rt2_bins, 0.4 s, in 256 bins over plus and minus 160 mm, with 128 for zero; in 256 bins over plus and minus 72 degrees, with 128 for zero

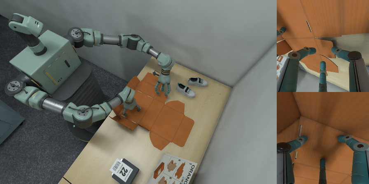R 487 110 17, 0 1 -100, 15 99 1, 91, tips 0 -55 146, 47 26 146, -46 26 146. L 619 326 54, 17 -46 -87, -28 82 -49, 47, tips 0 35 147, 26 -15 146, -26 -15 146. Base. Camera 803 -212 1111, -28 38 -88, 85 53 -4

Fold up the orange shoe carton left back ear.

0 128 128 128 127 128 128 88 128 128 128 128 129 128 128 128 128 128 116 151 128 128 128 183 128 126 127 128 128 128 128 128 128 128 128 128
